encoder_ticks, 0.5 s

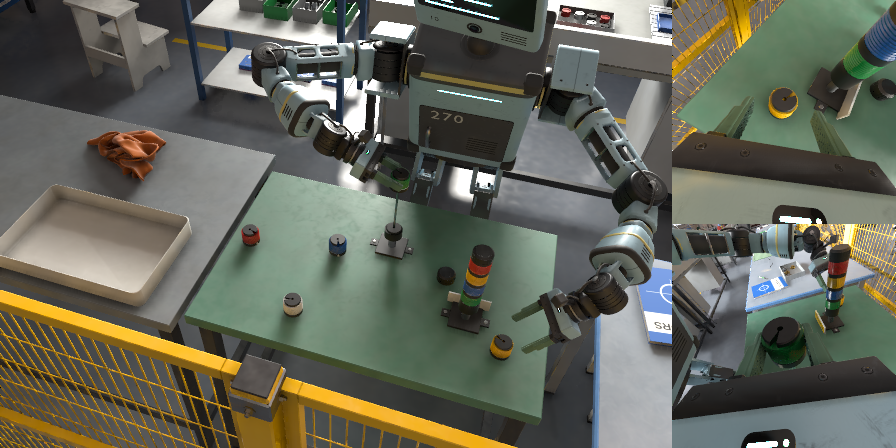R joints 123 68 -109 125 -27 29 -74, 410 -115 1059, 7 93 -35, 100 -7 0, 47. L joints 90 43 -72 61 -63 59 -68, 651 253 883, 25 -68 -69, -94 -35 0, 78. Torso joints 436. Base. Camera 1543 65 2063, -67 -21 -72, -30 95 1
3446,2816,811,3474,1744,2379,1207,47,3068,2532,1224,2746,1330,2714,1279,78,436,0,0,2048

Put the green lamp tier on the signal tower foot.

3279,2819,778,3514,1720,2147,1107,35,3065,2531,1224,2743,1331,2714,1276,78,437,0,0,2048
